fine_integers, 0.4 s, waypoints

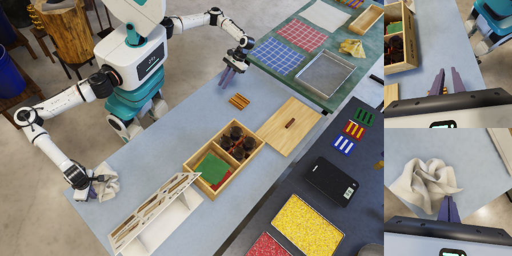R 199 -586 14, 0 0 -100, 51 -86 0, 1. L 427 243 161, -15 -47 -87, -95 31 0, 22. Base. Camera 757 -686 1211, -26 48 -84, 85 53 4
19901,-58599,1365,30259,8292,22,144,42694,24288,16060,15840,-21764,4196,2199,0,0,0

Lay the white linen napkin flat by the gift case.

19999,-56326,16926,30130,9020,107,59,42721,24227,16068,15843,-21764,4187,2199,2,4,2
